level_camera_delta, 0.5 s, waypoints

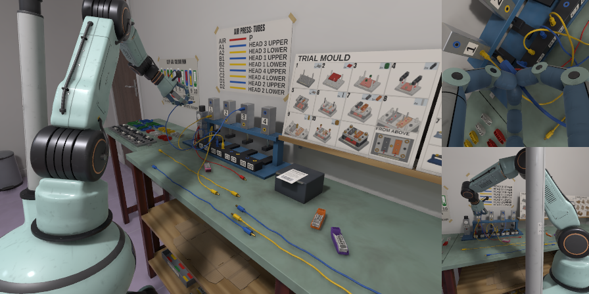R -157 182 1122, 69 69 23, -51 69 -52, 1, tips 0 -7 130, 9 4 133, -8 3 133. Base. Camera 438, -1 34 94, 100 2 0

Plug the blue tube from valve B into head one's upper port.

R554522592499482494499t500506497i486494489m514494489 B500500500
